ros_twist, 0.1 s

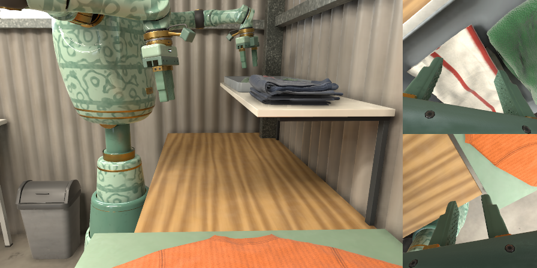R 344 -351 1147, 14 -1 -99, -4 -100 1, 32. L 483 342 1219, 14 2 -99, 50 86 9, 71. Base. Camera 606 -1060 1229, -23 94 -23, 97 24 0

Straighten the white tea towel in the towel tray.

right_twist: {linear: {x: 0.000, y: 0.000, z: 0.000}, angular: {x: 0.00, y: 0.00, z: 0.00}}
right_gripper: {position: 0.032}
left_twist: {linear: {x: 0.028, y: -0.052, z: -0.043}, angular: {x: 0.10, y: 0.11, z: -0.63}}
left_gripper: {position: 0.071}
cmd_vel: {linear: {x: 0.000, y: 0.000}, angular: {z: 0.00}}
